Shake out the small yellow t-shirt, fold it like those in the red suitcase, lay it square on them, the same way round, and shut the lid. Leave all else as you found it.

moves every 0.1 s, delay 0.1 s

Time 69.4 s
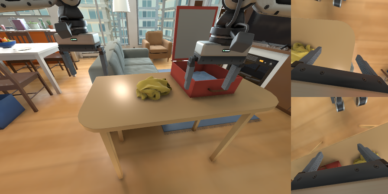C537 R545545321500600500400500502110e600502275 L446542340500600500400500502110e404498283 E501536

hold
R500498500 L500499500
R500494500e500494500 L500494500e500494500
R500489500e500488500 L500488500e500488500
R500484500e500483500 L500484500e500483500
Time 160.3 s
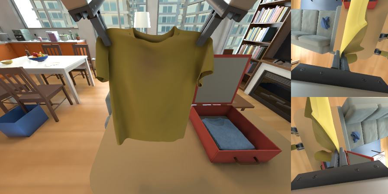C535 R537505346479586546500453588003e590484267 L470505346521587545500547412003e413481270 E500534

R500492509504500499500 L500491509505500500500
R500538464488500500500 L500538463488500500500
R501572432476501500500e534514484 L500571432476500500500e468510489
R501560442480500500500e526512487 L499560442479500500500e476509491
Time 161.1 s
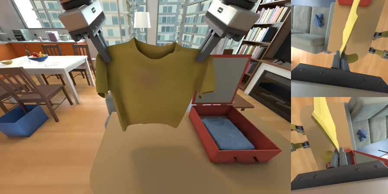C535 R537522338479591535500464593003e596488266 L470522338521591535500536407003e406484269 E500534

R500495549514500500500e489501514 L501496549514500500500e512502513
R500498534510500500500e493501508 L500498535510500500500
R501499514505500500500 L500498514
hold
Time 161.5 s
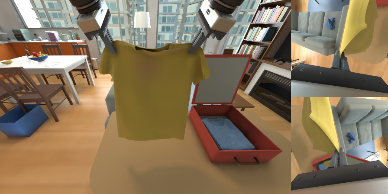C535 R537521350479587545500454589003e593488270 L470521350521587545500546411003e409485273 E500534

L500499499501500500500
hold
hold
L500500500
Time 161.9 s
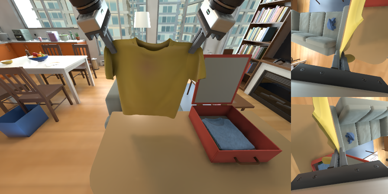C535 R538521350479586546500453588003e593488270 L470521350521586546500547412003e409485273 E500534

R500500500
hold
hold
hold
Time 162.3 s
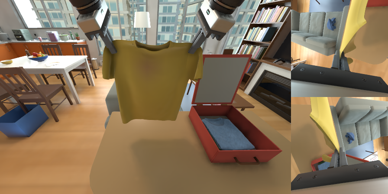C535 R538521350479586546500453588003e593489270 L470521350521586546500547412003e409485273 E500534

hold
hold
hold
hold
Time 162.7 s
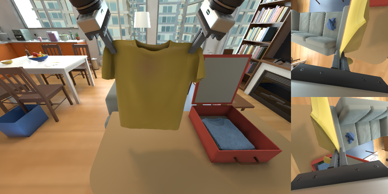C535 R538521350479586546500453588003e593489270 L470521350521586546500547412003e409485273 E500534

hold
hold
hold
hold
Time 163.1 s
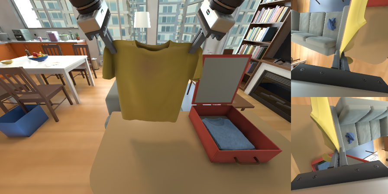C535 R538521350479586546500453588003e593489270 L470521350521586546500547412003e409485273 E500534

hold
hold
hold
hold
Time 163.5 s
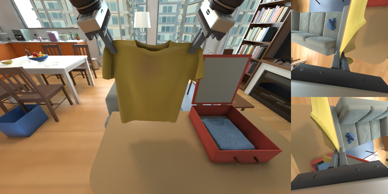C535 R538521350479586546500453588003e593489270 L470521350521586546500547412003e409485273 E500534

hold
hold
hold
hold
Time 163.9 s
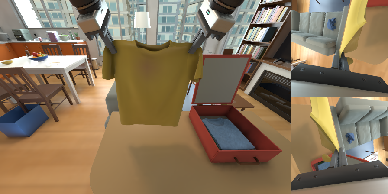C535 R538521350479586546500453588003e593489270 L470521350521586546500547412003e409485273 E500534

hold
hold
hold
hold
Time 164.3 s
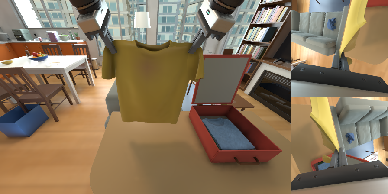C535 R538521350479586546500453588003e593489270 L470521350521586546500547412003e409485273 E500534

hold
hold
hold
hold
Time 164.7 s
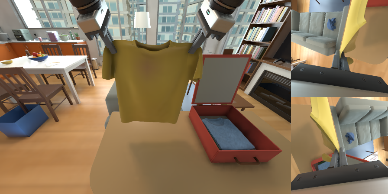C535 R538521350479586546500453588003e593489270 L470521350521586546500547412003e409485273 E500534

hold
hold
hold
hold
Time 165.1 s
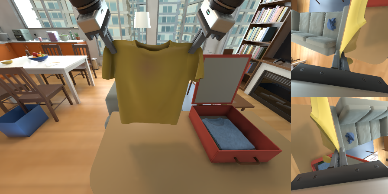C535 R538521350479586546500453588003e593489270 L470521350521586546500547412003e409485273 E500534

hold
hold
hold
hold
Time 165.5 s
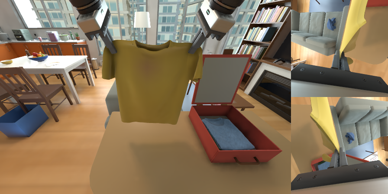C535 R538521350479586546500453588003e593489270 L470521350521586546500547412003e409485273 E500534

hold
hold
hold
hold
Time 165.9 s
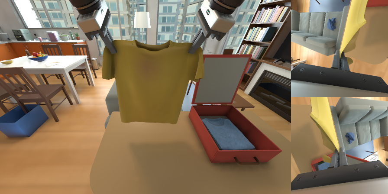C535 R538521350479586546500453588003e593489270 L470521350521586546500547412003e409485273 E500534

hold
hold
hold
hold
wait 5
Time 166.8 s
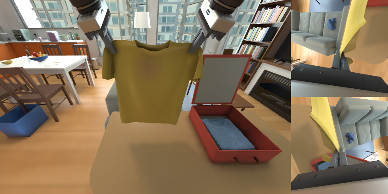C535 R538521350479586546500453588003e593489270 L470521350521586546500547412003e409485273 E500534

hold
hold
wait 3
R500502515505500500500 L500502515505500501500
R500504530510500500500 L500504531510500501500
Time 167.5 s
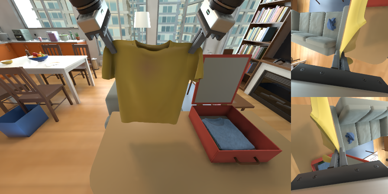C535 R537521354479584550500449586003e593489271 L470521354521584550499551414003e410486274 E500534

R500507537511501499500 L500506537512499500500
R500506537511501499500 L499505537512499500500
R500504535512500500500 L499504535512499501500e509504510
R500504535512500500500 L500505535512499501500e510504510
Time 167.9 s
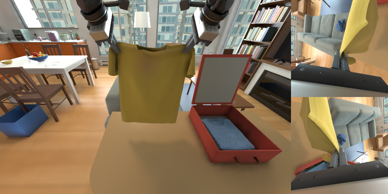C535 R537524368480576562500437577003e590492276 L470524368519576562500563423003e413488279 E500534

R501505536512501499500 L500504536512500500500e509506511
R500505536512501499500 L499505536512500500500
R500504535512501500500 L499504535512499500500
R501504535512501500500e489507512 L500504535512499501500
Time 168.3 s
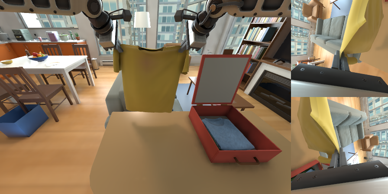C535 R538526384482564575500424565003e586496282 L470526384519564574500576435003e417492284 E500534

R501505535512501500500e487508513 L500503535513499501500e510516515
R500506531511500499500e488510513 L500506531511499500500e508518515
R500516516 L499516516
R500526499500500500500 L500526499500500500500
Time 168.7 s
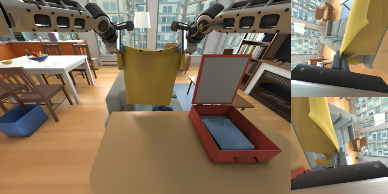C535 R537530396482553583499416554003e582499287 L470530396518553583500584446003e421498289 E500534

R501531491497501501500e511511501 L500531491498500500500e490511503
R500531489496500500500 L500532489496500500500e489512503
R500532483495500500500 L499532484494500501500e486512501
R500531476493501499500e515508496 L499530476493500501500e485508498
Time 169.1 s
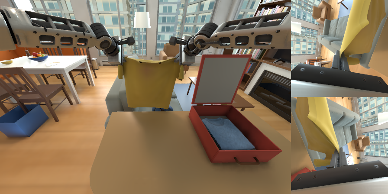C535 R538544391483558580500419559003e586502286 L470544391517558580500581441003e416503290 E500534

R501528473493501499500 L499529472493499501500
R501529473492501499500 L500530473492499501500e488507498
R501530473492501499500 L500530474492499501500e487512499
R500530473492501499500 L499530473492499500500e489510499
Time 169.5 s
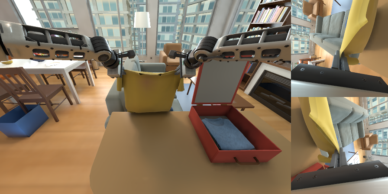C535 R538557379485567573500426568003e592505285 L469557379515567573499574432003e410506290 E500534

R500530473492501499500e511511498 L500530473493499500500e490509499
R500529473493501499500e512514498 L500530473492499501500e490513500
R501529473492501499500 L500529473492499502500e492513501
R500527473491501499500 L499527473491499502500e494508500
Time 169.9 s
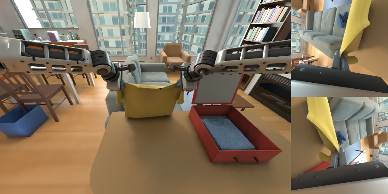C535 R538569367487575565500434575003e596509283 L469570367513575565500566425003e406511289 E500534

R500527473491501499500 L499526473491499501500e497504500
R501527473492501498500 L499527473491499501500e498504500
R501526474492501498500 L499527474492499502500e497508501
R500526473491501499500e505511501 L500527473492499502500e495515502
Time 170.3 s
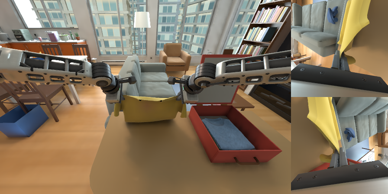C535 R538581355489582556500444583003e597511283 L469581356511583555500556417003e404514289 E500534

R500527473491501499500e507516501 L500526473491499502500e495515502
R501527473492501498500e505513501 L500526473491499501500e498511502
R500526473492501498500 L499526473491499501500e500508502
R500525473491500498500 L499526473492499502500e499509502
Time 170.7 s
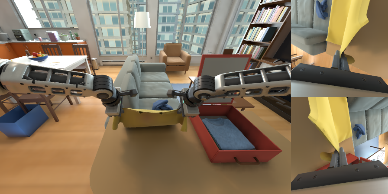C535 R538593343492589545500455589003e599516284 L469593344508589544500544410003e403519290 E500534

R500524475493500499500 L499524475493500502500e497516502
R501523476495500499500 L500523476495500501500e491529500
R500522476496501499500e506517500 L500522476496499500500e489538498
R500522476495501499500e506519500 L499522476496499501500e490541497
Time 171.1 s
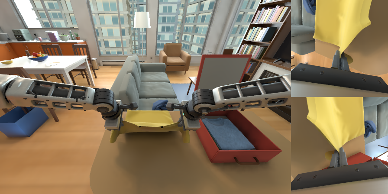C535 R538603333494593537500463593003e601521284 L469603333506593537500537407003e400531290 E500534

R501522476495500499500 L499522477496500501500e491540494
R500522476496500499500 L499522477496500501500e494538493
R500522476496501499500 L500522476495500501500e496537492
R500522476496500499500 L500522476496500501500e497533491
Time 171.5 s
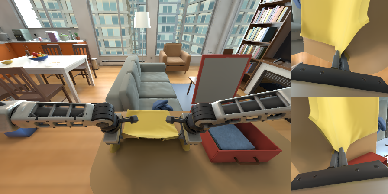C535 R538613322496595531500469595003e601526285 L468613323505595531499531405003e397548287 E500534

R500522476496500499500e504521499 L500522476496499501500e498531490
R500521477496500499500e506524497 L500521477496499501500e499530489
R501517478e504516497 L500518478e498529487
R500513479499500500500 L500514479e497528485
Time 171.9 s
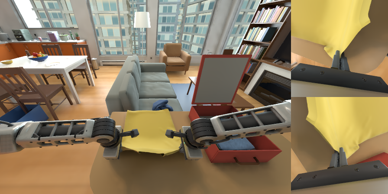C535 R538622312497596526500474597003e602534284 L468622312503596526500526403003e396561282 E500534

R500511479 L500511479e497525484
R500511479 L500511479e498523484
R500511480 L500511480e498522484
R500511479e504516495 L500511480e499521483
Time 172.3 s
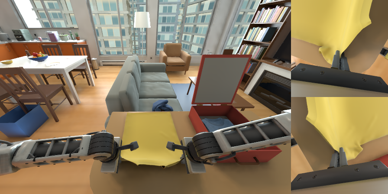C535 R538626303496597526500474597003e603538284 L468626303503596526500526404003e395571275 E500534

R500511480e506520493 L500511479e499519483
R501511480 L500511479e499517483
R500511480 L500511480e499516483
R500510480 L499511481e499514484
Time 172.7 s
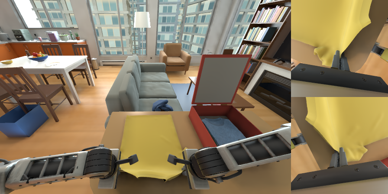C535 R538632293496597526500474597003e605545281 L468632293503596526500526403003e395579268 E500534

R500506487 L500507488e499509490
R500502496
hold
L500500500
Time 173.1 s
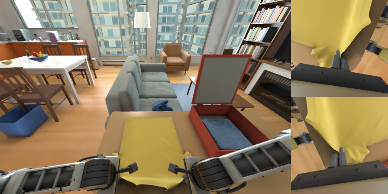C535 R538633291496597526500474597003e605547281 L468633291503596526500526404003e395581265 E500534

hold
hold
E500505
E500524
E500551
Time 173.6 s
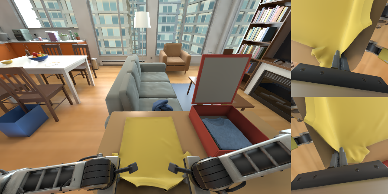C536 R538632291496597526500474597003e605547281 L468633291503596526500526403003e395581265 E500535

E500572
E500573
E500552
hold
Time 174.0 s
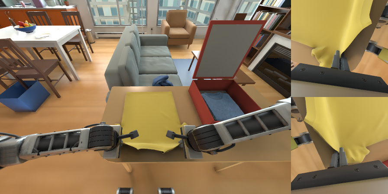C552 R538626294496597526500474597003e605541284 L468626294503596526500526403003e395575268 E500551

hold
hold
hold
hold
hold
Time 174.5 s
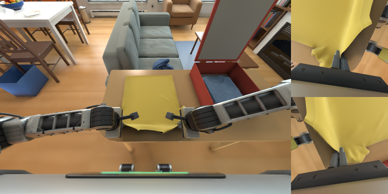C555 R538625295496597526500474597003e605540285 L468625295503596526500526404003e395573269 E500554

R501500498499501500511 L500500497498500500511
R501500496497501500525 L500499495497500500525e501504495
R501499495497500500500 L500499494496500500500e501506493
R501498494497500500500 L500498493496501500500e501506494
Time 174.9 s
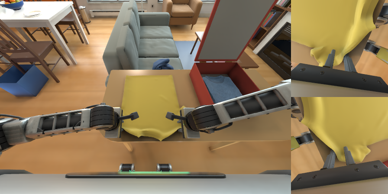C555 R539625293497597523500477597028e605539285 L468625293503597522500522403028e395575267 E500554

R501492492497500500500 L501491492497501500500e501506495
R500484490497500500500 L501484490497500500500
R500480489498500500500 L500481489
R500481490498499500503 L499481491498501500503
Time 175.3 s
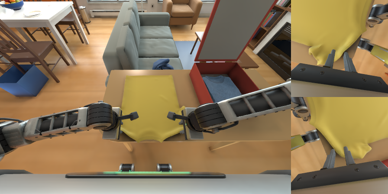C555 R539619289496598519500481598028e607536283 L468619289504598518499518402028e396576266 E500554

R501483495498495499500 L496482497498505501500
R503484500497491498500 L493484503498511502500
R504485503497489497500 L491485505498513503500
R504485503498489498504 L491485505498513503505
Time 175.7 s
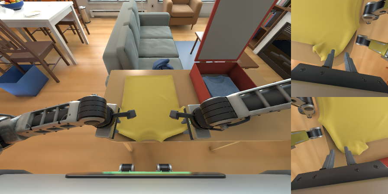C555 R540612288497599515489485598031e608530282 L466612289503599515486515402031e394572269 E500554

R504485503498489498500 L491485505498514503500
R504484503498489497503 L491485505498514503500
R504484503498489497500 L491484505497513503500
R505485503498489498500e503484495 L491485505497513502504
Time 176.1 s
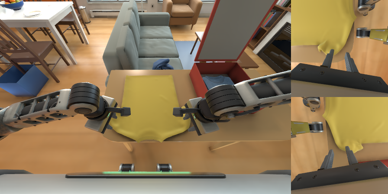C555 R542605290499599512472488595038e610525280 L462605291502599511466511407036e392567272 E500554

R505485503498489498500 L491485506498513502500
R504485503498489498503 L491485507499514503500
R505486504498488498500 L491486512500514503500
R505486505498488499500 L490488517501514503500
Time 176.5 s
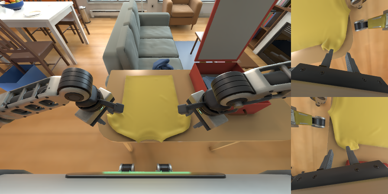C555 R544599291500600509455492589041e611519278 L458599295500600509446508416040e389561274 E500554

R505486505499489499500 L489489519501515502500
R505486504499489499500 L490489519501515502503
R505487504499489499500 L490489520502515502500
R505487505499489500500 L490489520502515502500
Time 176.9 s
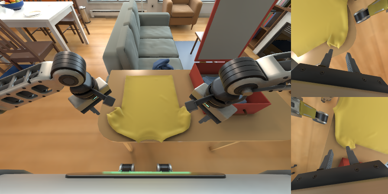C555 R546592293499600507441494580041e614516274 L453594303499599511429507430043e387556275 E500554

R505486505499489500500 L490489520502515502500
R505486505498488499503 L490489520502515503500
R505486505498488499500 L490488519502515503500
R505487505499489499500 L490488519502515502500
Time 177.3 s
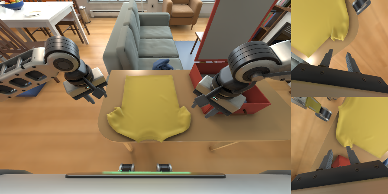C555 R549585295499600504426497567044e615514271 L448588313498599515413506451043e386552275 E500554

R506487504499489500500 L490489520502515502500
R505486505499489500500 L490489520502515502500
R505486505499489499500 L490489519501515502500
R505486505499488499500 L490488519502515503503
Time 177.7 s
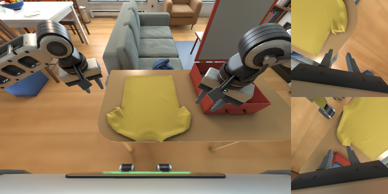C555 R551580297499600503417498556044e617513268 L444584320499599517405504470043e384548276 E500554

R505486505499488499500 L490489520502515503500
R506487505499489499500e500493496 L490489520502515502500
R505487505498489500500 L490489519502516502500e499491502
R504487504498490500500 L490489518502514502500e499490502
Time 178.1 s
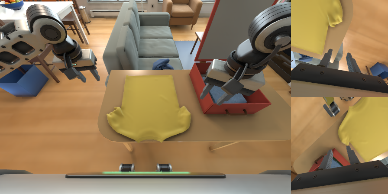C555 R553574299499600501408499540044e617510266 L440579329500598520400502493046e384545277 E500554

R503492502499494499500 L494493511501509502500
hold
hold
hold
hold
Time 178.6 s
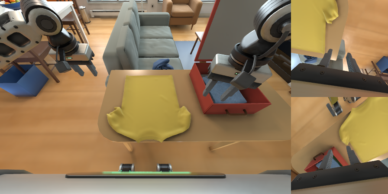C555 R554572300500600500406500535044e617510266 L438577332500598521400500501046e384543277 E500554

R483505501502497500500 L505505511502500500497
R467509503504494500500 L510509521504500500500
R460511504504493500500 L511512525504499499500
R461511503504493500500 L511511524504499499500
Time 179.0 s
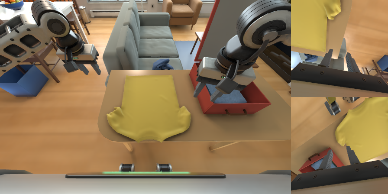C555 R542575301501600504404499528044e609507276 L442580339500597524400500500043e388545281 E500554

R461511502504493499500e467490533 L512511523505500500500
R461511502504494499497 L512511523505500500496
R461511503504494500497 L511511524505500500500
R461511503504493500500 L512510524505500500500
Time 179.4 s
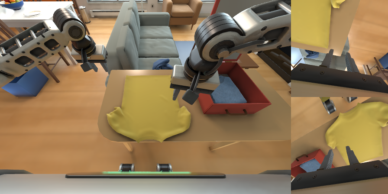C555 R525580302501599510402499519041e593504290 L447585349500595531400500500039e394548286 E500554

R461511503504493500500 L512510524504500500500
R460511503504493500500 L511511524504500500497
R461511503504493500500e457501517 L511511524505500500500
R461511503504494500500 L512511523505500500500
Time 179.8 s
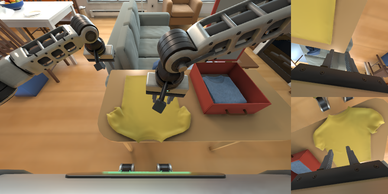C555 R508585303501599516400499508041e575505300 L452590360500593537400500500036e400551290 E500554

R461511503504494500500 L512510523505500500500
R461511502504494500500 L511511523504500500500
R464514503504496500500 L510513519504500500500e513502507
R466518504503498500500 L508516514
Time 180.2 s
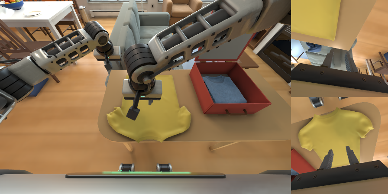C555 R489591305500597522400500500041e556509304 L457596370500590543400500500036e407552294 E500554

R467519505503499500500 L508517511502500500500
R468519505504500500500 L508518511502500500500
R468519505504500501500 L508517511503500500500
R468520505503500501500 L508517511
